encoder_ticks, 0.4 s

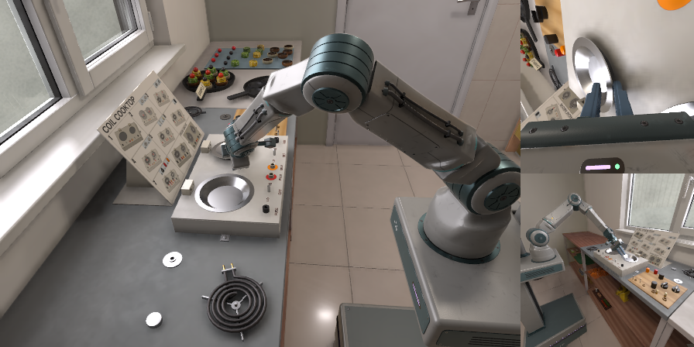R joints -13 49 -39 102 -43 16 12, 610 -289 77, 23 -68 -69, -22 66 -72, 18. Torso joints 483. Base. Camera 422 572 668, 11 -79 -60, -99 -10 -4
1901,2603,1602,3211,1554,2236,2185,18,483,0,0,2048

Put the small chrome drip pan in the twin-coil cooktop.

1896,2580,1614,3228,1559,2247,2177,24,483,0,0,2048
